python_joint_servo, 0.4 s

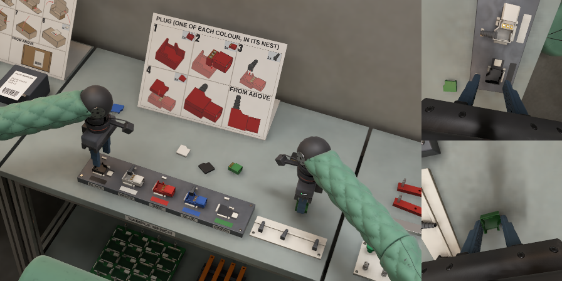R joints 103 50 -100 99 98 -89 -45, 807 -279 19, 0 0 -100, 100 7 0, 35. L joints 98 57 -86 113 98 -98 -36, 703 290 75, 0 0 -100, -100 5 0, 45. Torso joints 462. Base. Camera -426 -402 1532, 65 21 -73, 36 -93 5
right.servo_j([1.796, 0.865, -1.742, 1.731, 1.708, -1.545, -0.786])
right.gripper.move(0.035)
left.servo_j([1.714, 1.003, -1.498, 1.972, 1.711, -1.715, -0.637])
left.gripper.move(0.045)
torso.move(0.462)
base.move(0.000, 0.000, 0.000)

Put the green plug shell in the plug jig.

right.servo_j([1.835, 0.852, -1.722, 1.746, 1.743, -1.585, -0.743])
right.gripper.move(0.023)
left.servo_j([1.741, 0.820, -1.514, 1.806, 1.721, -1.717, -0.634])
base.move(0.000, 0.000, 0.001)
